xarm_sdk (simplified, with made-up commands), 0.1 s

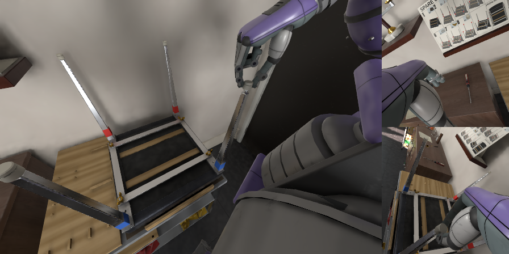R 205 -348 473, 0 0 -100, 79 62 0, 5, tips 15 32 125, 16 61 125, 6 44 65, -10 42 58. L 434 407 652, -1 0 -100, -100 0 1, 96, tips 15 12 123, 21 -106 124, 4 -106 125, -13 -107 122. Base. Head -50 45. Camera 128 -62 600, 45 -54 -71, -77 -64 0
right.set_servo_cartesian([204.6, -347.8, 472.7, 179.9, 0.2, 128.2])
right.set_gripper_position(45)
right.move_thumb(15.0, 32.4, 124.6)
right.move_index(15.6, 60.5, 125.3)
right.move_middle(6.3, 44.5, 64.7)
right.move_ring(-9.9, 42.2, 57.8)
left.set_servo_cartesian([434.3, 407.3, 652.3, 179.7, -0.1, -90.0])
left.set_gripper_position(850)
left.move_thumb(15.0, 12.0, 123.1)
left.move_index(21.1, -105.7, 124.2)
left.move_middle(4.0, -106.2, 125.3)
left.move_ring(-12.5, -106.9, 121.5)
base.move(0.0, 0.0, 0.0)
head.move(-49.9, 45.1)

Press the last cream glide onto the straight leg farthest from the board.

right.set_servo_cartesian([204.6, -347.8, 468.7, 179.9, 0.2, 128.2])
right.set_gripper_position(0)
right.move_thumb(15.3, 38.2, 123.3)
right.move_index(15.9, 55.0, 124.1)
right.move_middle(6.2, 44.6, 65.0)
right.move_ring(-9.9, 42.2, 57.9)
